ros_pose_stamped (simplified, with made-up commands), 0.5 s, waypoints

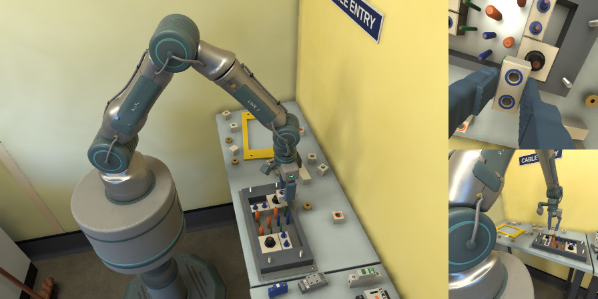R 475 -267 104, 2 2 -100, 30 95 2, 29. Base. Camera 40 -889 973, 27 69 -67, 89 -45 -11
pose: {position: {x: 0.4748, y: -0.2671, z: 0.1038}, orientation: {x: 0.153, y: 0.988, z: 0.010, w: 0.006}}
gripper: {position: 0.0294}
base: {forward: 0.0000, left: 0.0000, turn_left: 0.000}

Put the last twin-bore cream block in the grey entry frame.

pose: {position: {x: 0.4341, y: -0.3072, z: 0.0955}, orientation: {x: 0.162, y: 0.987, z: 0.008, w: 0.004}}
gripper: {position: 0.0000}
base: {forward: 0.0002, left: 0.0000, turn_left: 0.000}
